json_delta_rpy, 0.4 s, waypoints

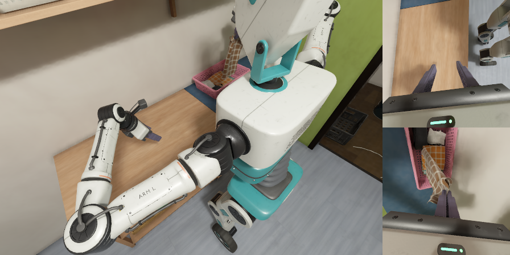R 532 -449 353, 48 -31 -82, 85 -8 52, 3. L 390 271 201, 18 -43 -89, -98 -10 -15, 61. Base. Camera -118 419 773, 54 -38 -75, -66 -75 -9

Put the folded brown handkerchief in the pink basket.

{"right": {"position": {"x": -3.1, "y": 0.7, "z": -17.7}, "rotation": {"roll": 0.2, "pitch": 5.3, "yaw": 0.0}, "grip": 0.04}, "left": {"position": {"x": 0.0, "y": -0.2, "z": 0.2}}}
